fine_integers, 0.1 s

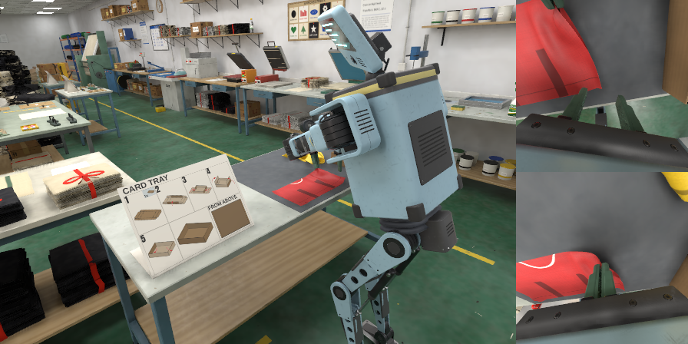R 442 -126 851, -37 6 -93, -2 -100 -5, 2. L 292 -162 872, 0 -1 -100, -40 -92 1, 52. Base. Camera -525 1045 1474, 72 -58 -40, -64 -76 -5
44166,-12566,85098,-30290,208,5805,216,29172,-16220,87156,30620,-6426,20,5247,0,0,0

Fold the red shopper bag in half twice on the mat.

44167,-12569,85089,-30292,207,5805,451,29895,-15507,85057,31344,-3663,-12,5247,-2,-13,-2
